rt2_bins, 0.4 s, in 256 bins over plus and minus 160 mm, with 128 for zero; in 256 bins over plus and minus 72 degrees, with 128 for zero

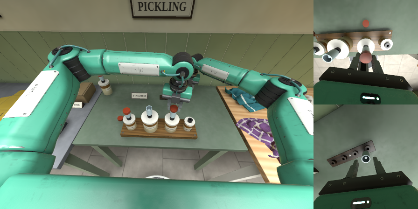R 722 -195 100, 1 0 -100, -23 -97 0, 46. L 455 -69 208, 0 0 -100, -23 -97 0, 36. Base. Camera 135 2 588, 67 2 -75, 3 -100 0

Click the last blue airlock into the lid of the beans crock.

0 128 127 105 128 128 128 147 128 128 121 128 128 128 186 128 128 128
